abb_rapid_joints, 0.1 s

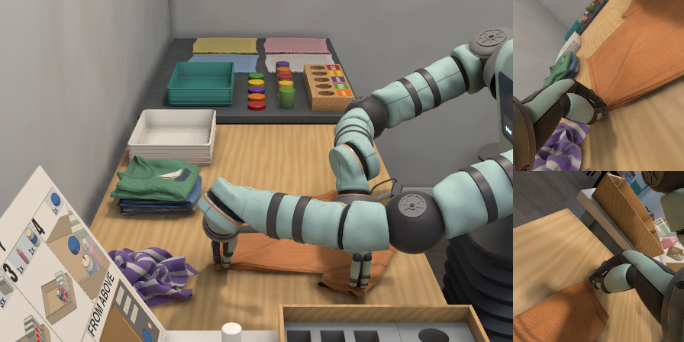R joints 80 8 -65 81 87 -72 17, 421 192 29, -1 -4 -100, 7 100 -5, 0, tips 12 44 101, 19 45 105, 3 41 104. L joints 73 30 -42 46 116 -81 -39, 652 111 14, 1 -5 -100, -21 98 -5, 0, tips 13 -39 102, 18 -49 106, 2 -45 105. Torso joints 189. Base. Camera 595 1189 662, 0 -92 -40, -100 0 0
T_ROB_R: MoveAbsJ [79.7,8.4,-64.8,80.7,86.8,-72.2,17.0], vmax, fine, tool0;
T_ROB_R: g_MoveTo 0.0;
T_ROB_R: Set_thumb [11.9,43.6,101.3];
T_ROB_R: Set_index [18.6,44.7,105.1];
T_ROB_R: Set_middle [3.0,40.6,103.5];
T_ROB_L: MoveAbsJ [72.9,30.3,-41.8,46.3,115.9,-81.1,-39.0], vmax, fine, tool0;
T_ROB_L: g_MoveTo 0.0;
T_ROB_L: Set_thumb [13.3,-39.0,102.2];
T_ROB_L: Set_index [17.6,-49.1,106.0];
T_ROB_L: Set_middle [2.1,-45.3,104.5];
Set_torso [188.7];
Set_base [0.0,0.0,0.0];

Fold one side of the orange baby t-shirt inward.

T_ROB_R: MoveAbsJ [79.6,8.9,-65.0,82.1,83.8,-71.6,22.5], vmax, fine, tool0;
T_ROB_R: g_MoveTo 3.2;
T_ROB_R: Set_thumb [12.4,29.4,104.3];
T_ROB_R: Set_index [18.6,49.1,105.6];
T_ROB_R: Set_middle [2.6,48.2,105.5];
T_ROB_L: MoveAbsJ [72.9,30.2,-41.8,46.1,115.8,-81.1,-39.2], vmax, fine, tool0;
T_ROB_L: Set_thumb [17.7,-65.2,85.9];
T_ROB_L: Set_index [15.7,-24.4,93.5];
T_ROB_L: Set_middle [3.8,-35.7,99.1];
Set_base [-0.1,0.0,0.0];
